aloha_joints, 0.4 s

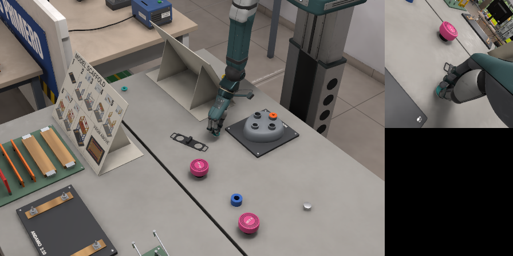R joints -20 86 90 -33 0, 542 191 34, 0 0 -100, 94 34 0, 1, tips 15 39 125, 24 56 126, 6 56 125. Torso joints 923. Base. Camera 1303 1375 1269, -36 -66 -66, -88 48 0
[-0.348, 1.500, 1.570, -0.578, 0.007, 0.01, 0.015, 0.039, 0.125, 0.024, 0.056, 0.126, 0.006, 0.056, 0.125, 0.923, 0.000, 0.000, 0.000]

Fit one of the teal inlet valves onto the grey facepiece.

[-0.392, 1.366, 1.815, -0.692, -0.005, 0.00, 0.015, 0.044, 0.124, 0.023, 0.053, 0.125, 0.006, 0.053, 0.125, 0.923, 0.000, 0.000, 0.000]
